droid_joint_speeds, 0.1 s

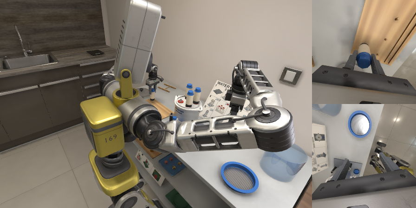R joints 137 53 -116 105 -61 96 107, 398 -254 353, 0 0 -100, -87 -50 0, 88. L joints 85 59 -99 56 -85 78 -83, 502 502 103, 0 0 -100, -99 -17 0, 39. Torso joints 415. Base. Camera -202 -550 767, 49 70 -53, 83 -56 3

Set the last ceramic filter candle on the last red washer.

[0.00, 0.00, 0.00, -0.01, 0.00, 0.00, 0.00, 0.20, 0.48, 0.12, 0.12, 0.37, -0.07, 0.56, 0.83, 0.99, 0.000, 0.000, 0.000, 0.00]
